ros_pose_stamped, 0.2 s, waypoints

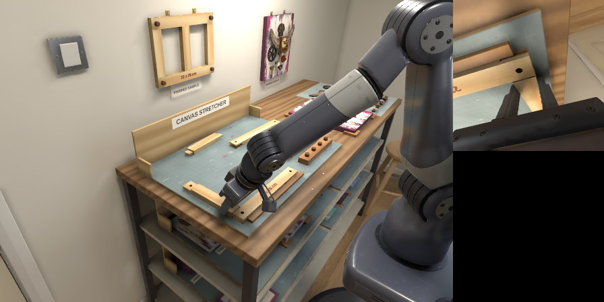R 453 252 30, 45 1 -90, -1 100 0, 33. Base. Camera 80 702 535, 56 -66 -50, -76 -65 1
pose: {position: {x: 0.4525, y: 0.2523, z: 0.0304}, orientation: {x: -0.006, y: 0.973, z: 0.002, w: 0.229}}
gripper: {position: 0.0330}
base: {forward: 0.0000, left: 0.0000, turn_left: 0.000}

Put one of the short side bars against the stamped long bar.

pose: {position: {x: 0.4484, y: 0.2515, z: 0.0297}, orientation: {x: -0.006, y: 0.974, z: 0.002, w: 0.228}}
gripper: {position: 0.0243}
